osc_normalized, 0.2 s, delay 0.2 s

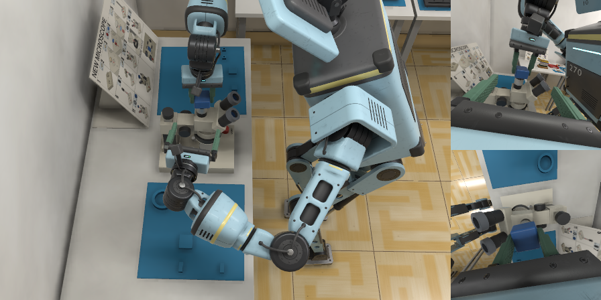R 440 53 283, 3 0 -100, 100 8 3, 46. L 451 187 307, -17 -98 -7, -98 18 -1, 110. Base. Camera 370 1084 1585, 0 -55 -84, -100 -1 1

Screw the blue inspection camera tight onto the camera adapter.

[-0.001, 0.001, 0.005, 0.013, 0.008, -0.636, 0.22, 0.000, 0.000, 0.000, 0.000, 0.000, 0.000, -1.00, 0.000, 0.000, 0.000]
